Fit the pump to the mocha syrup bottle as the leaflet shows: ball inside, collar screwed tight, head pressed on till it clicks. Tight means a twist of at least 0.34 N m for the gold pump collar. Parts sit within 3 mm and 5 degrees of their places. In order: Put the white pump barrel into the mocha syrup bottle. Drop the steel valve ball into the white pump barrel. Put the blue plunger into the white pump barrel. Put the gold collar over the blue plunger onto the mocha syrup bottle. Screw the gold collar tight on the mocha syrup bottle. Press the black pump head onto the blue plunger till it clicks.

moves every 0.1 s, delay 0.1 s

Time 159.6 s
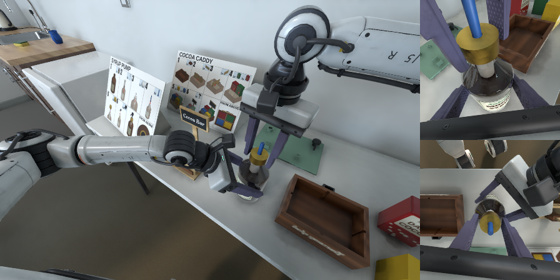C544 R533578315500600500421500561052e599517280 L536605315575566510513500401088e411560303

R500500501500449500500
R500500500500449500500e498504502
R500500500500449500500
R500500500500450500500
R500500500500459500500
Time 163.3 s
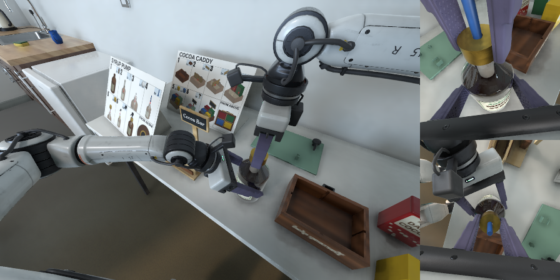C544 R533578315500600500549500587043e599511278 L536605315575566510513500401088e411560303

R500501499499551500500
R500501499499551500500
R500501499499551500500
R500501499499551500500
R500501499500551500500
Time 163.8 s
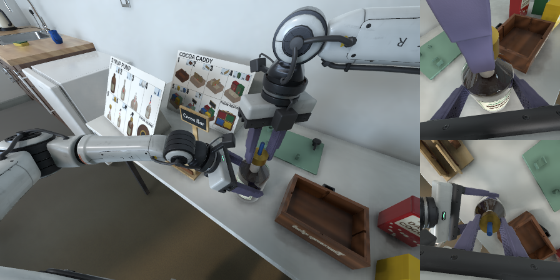C544 R533578315500600500600500508043e597506277 L536605315575566510513500401088e411560303

R500501499500551500500e497488496
R500501500500552500500
R500501500500552500500
R500501500500551500500
R500501500500551500500
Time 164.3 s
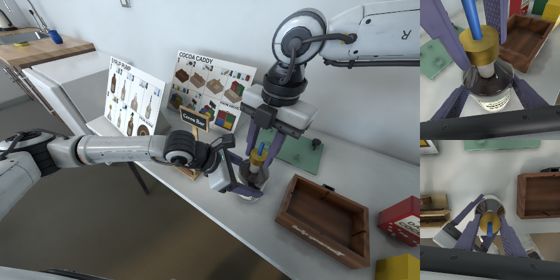C544 R533578315500600500562500421043e596500275 L536605315575566510513500401088e411560303

R500501500500549500500
R500501500500540500500e494488496
R500501500500529500500
R500500500500516500500
hold
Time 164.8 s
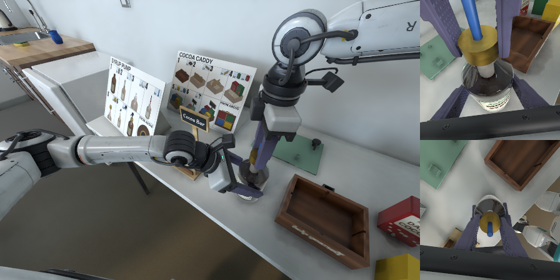C544 R533578315500600500486500401043e593495273 L536605315575566510513500401088e411560303

hold
R500500500500500500514
R500500500500500500509
hold
hold
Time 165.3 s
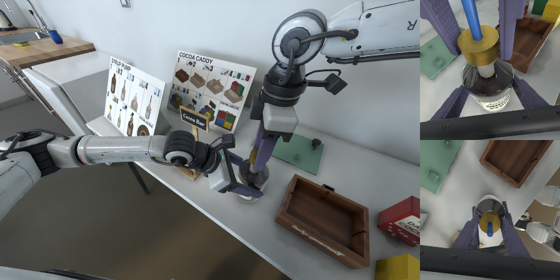C544 R533578315500600500481499402057e593495273 L536605315575566510513500401088e411560303

R500500500
hold
R500500500500496500500
R500500500500477500500
R500500500500457500500
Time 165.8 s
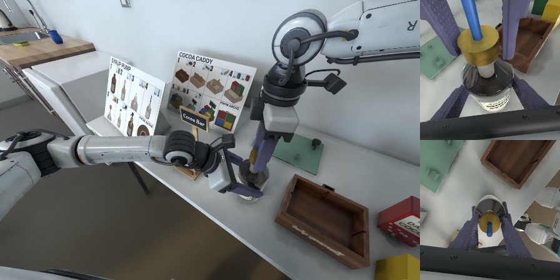C544 R533578314500600500489500401052e593495273 L536605315575566510513500401088e411560303

R500500500500448500500
R500500501500446500500
R500501501500446500500
R500501500500446500500
R500500500500446500500
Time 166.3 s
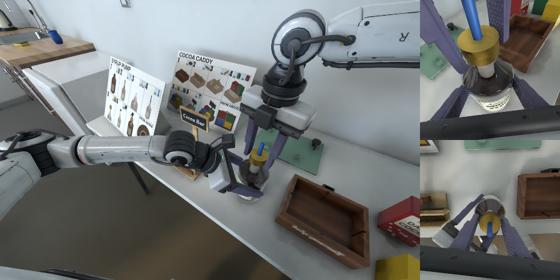C544 R533579315500600499577499436052e596502275 L536605315575566510513500401088e411560303

R500500500500446501500e503509502
R499500500500446501500
R500500500500446500500
R500500500500446500500
R500500500500446500500
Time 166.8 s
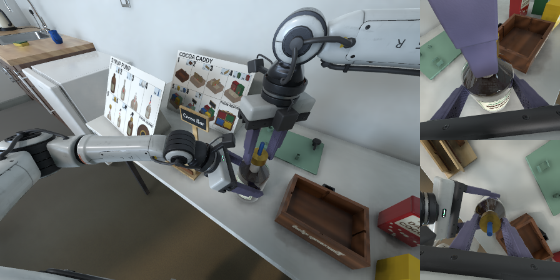C544 R533578315500600499594500533052e598507277 L536605315575566510513500401088e411560303

R500500500500446500500e502507502
R500500500500446500500
R500500500500446501500
R500501500499446500500
R500500500500446500500
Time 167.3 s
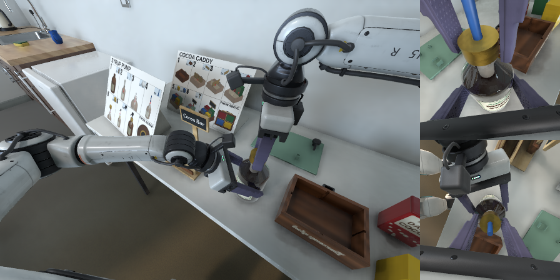C544 R533578315500600500520501598052e599513279 L536605315575566510513500401088e411560303

R499500500500446500500e500506502
R500500500500446500500
R500500500500448500500
R500500500500457500500
R500501500500469500500
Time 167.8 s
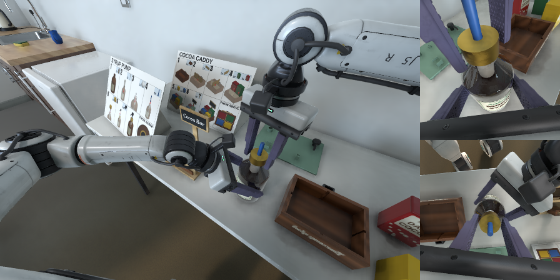C544 R533578314500600500428500569052e599517280 L536605315575566510513500401088e411560303

R500500500500484500500
hold
hold
R500500500499500500460
R500500501500500500460
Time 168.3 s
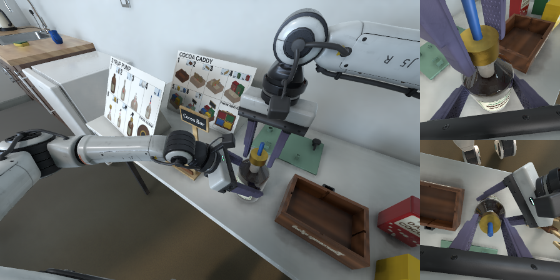C544 R533578314500600500415500553052e599519280 L536605315575566510513500401088e411560303

R500501500500500500460
hold
R500500500500500500460
R500500500500500500490
R500500500500500500490
R500500500500500500490
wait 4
R500500500500522500500e499494499
R500500500500543500500
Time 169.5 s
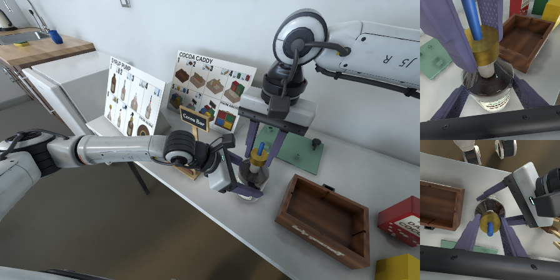C544 R533578315500600500415500553043e599519280 L536605315575566510513500401088e411560303

R500500500500550500500
R500500500500551500500
R500500500500551500500
R500500500500551500500e499490497
R500501500500551499500
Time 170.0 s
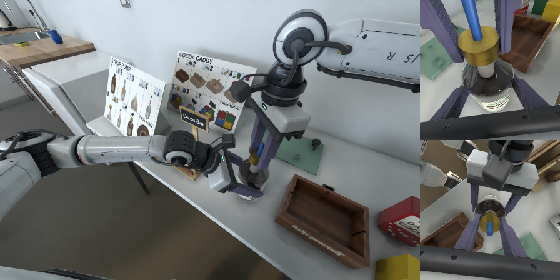C544 R533579315500600500489500599043e599515279 L536605315575566510513500401088e411560303

R500501500500551499500
R500501499500551500500
R500501499500551499500
R500501499499551499500e497489498
R500501499499551499500
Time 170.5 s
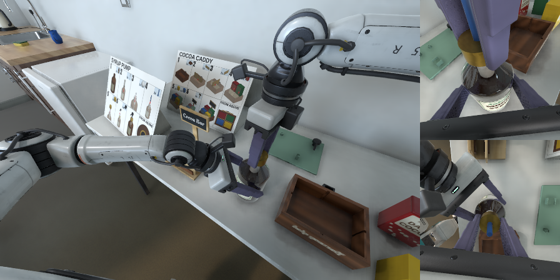C544 R533578315500600500576500565043e599510278 L536605315575566510513500401088e411560303

R500501499499551499500
R500501499499549499500
R500501499499540499500
R500501499499530500500
R500500499499524499500
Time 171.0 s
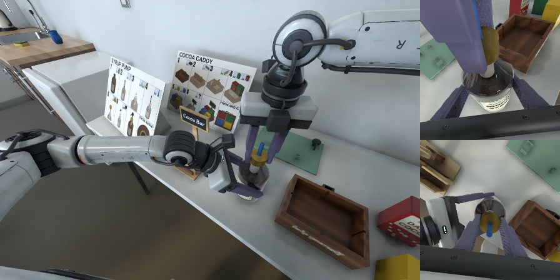C544 R533579315500600500598500481043e598506277 L536605315575566510513500401088e411560303

R500500499499520499500
R500500499499519500500e497493498
R500500500499518500500
R500500500499512499500
R500500500499507499500
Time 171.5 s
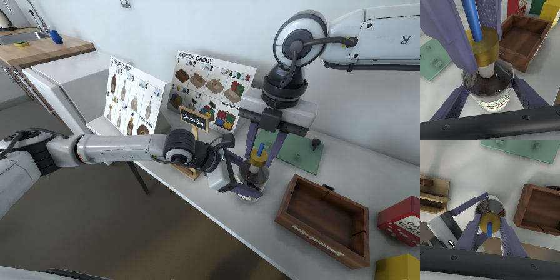C544 R533579315500600500585500447043e597503275 L536605315575566508510500401088e411560303

hold
hold
R500500500499504500516 L500500502500496500528
hold
hold
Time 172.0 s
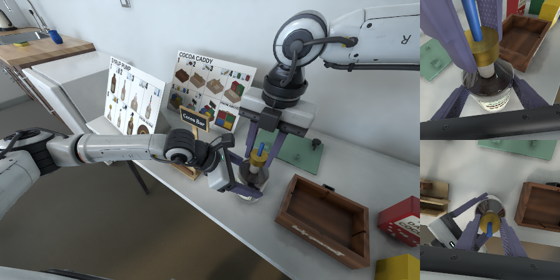C544 R533579315499600500583500445043e597503275 L536605315575566508510500401090e411560303

hold
hold
hold
hold
hold
R500496500 L497497499500500500512
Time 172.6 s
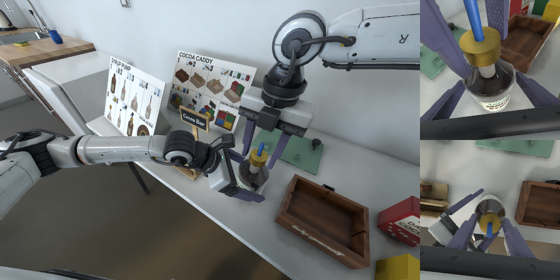C544 R533579315500600499582500442059e596503276 L536605315575566510513500401116e411560303

R500489500 L494493499
R500480500 L489487499
R500472500 L484482498
R501467501501500499500 L481477497
R503467502501499499500 L480475497
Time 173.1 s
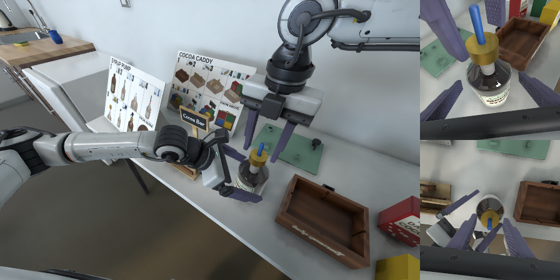C544 R533571315500600499581500442059e596500274 L531600315575566510513500401128e406557302

R512475506503498498500 L480472497
R522486511506497497492 L481469497e480480493
R533500517509496496500 L482464497e484477494
R541512522511494495500 L483461497e484479493
R544520525512493494500 L484462498e487480493
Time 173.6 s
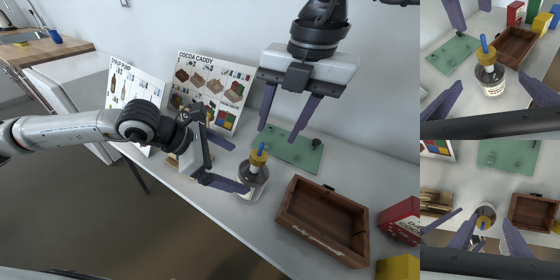C544 R542560320504600509584501446059e600496269 L520583313575566510514500401128e396547298

R543524527513493493500 L486465498
R542526527514493493500 L490474498
R541526527514494494500 L494484499
R540526527513494495500 L498493500
R540527527511494495500e518517488 L499498500
